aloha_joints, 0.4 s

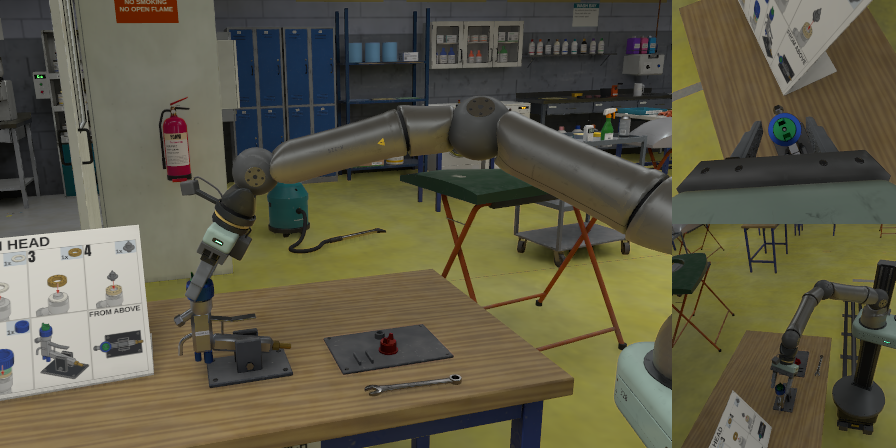R joints 45 65 58 62 123 -47 7, 780 -222 1025, 50 0 -87, 1 -100 1, 62. Torso joints 591. Base. Camera 490 719 1383, 5 -96 -26, -100 -5 -2
[0.784, 1.141, 1.012, 1.090, 2.154, -0.819, 0.127, 0.56, 0.591, 0.000, 0.000, 0.000]

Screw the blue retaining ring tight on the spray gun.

[0.762, 1.358, 1.298, 0.727, 2.284, -1.171, -0.808, 0.56, 0.591, 0.000, 0.000, 0.000]
